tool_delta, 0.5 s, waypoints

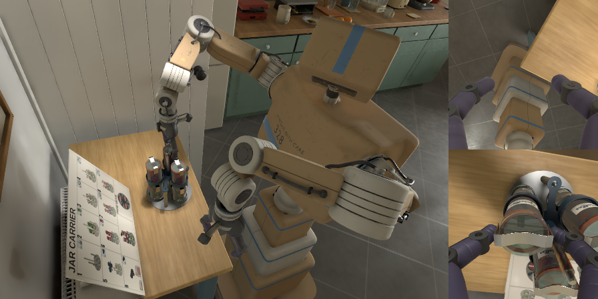R -124 762 757, 1 100 0, 47 0 -88, 53, tips 0 -35 145, 0 35 146. L 62 670 348, 0 100 0, -80 0 60, 63, tips 0 40 146, 0 -40 147. Base. Camera 955, 7 70 71, 99 -10 0

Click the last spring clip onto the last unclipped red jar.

R501500495500500500485t500534488i500452479 L499500499500500500499t500500500i500500500 B500500500
